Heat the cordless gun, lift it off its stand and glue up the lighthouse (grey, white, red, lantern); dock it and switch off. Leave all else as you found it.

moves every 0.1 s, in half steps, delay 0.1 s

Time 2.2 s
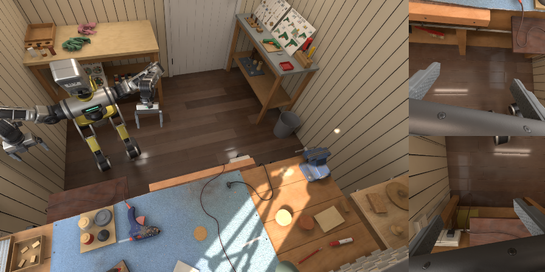C556 R309747374500600500584500555110e249713410 L448734417508584446401500486110e444715512

R503500499 L502500501 B518501539
B521501546
B525501552
B528501559
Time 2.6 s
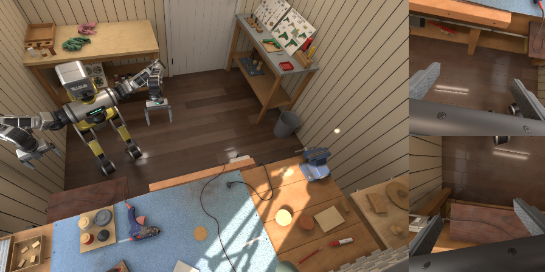C556 R333747364500600500575500567110e269713389 L464734427516584448404500471110e445715522

B530502564
R502500501 B532502569
L499500502 B535503573
B536503577
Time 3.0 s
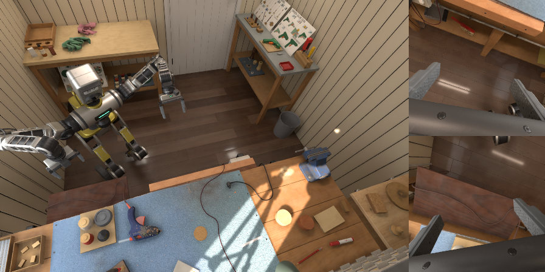C556 R364747357500600500561500579110e291713372 L480734443525584452411500454110e445715531

L501502503500498500500 B537503579
B537502579
B537502579
B537503579
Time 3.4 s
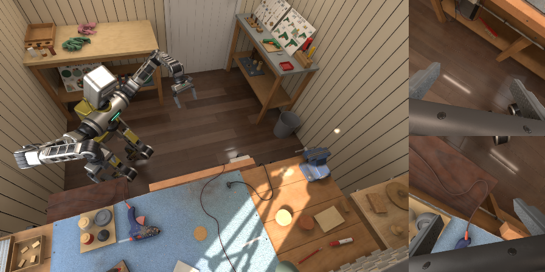C556 R406747356500600500540500592110e331712353 L498734468536584459426500433110e442716545

B536503578
B535503575
B533502571
B531502566
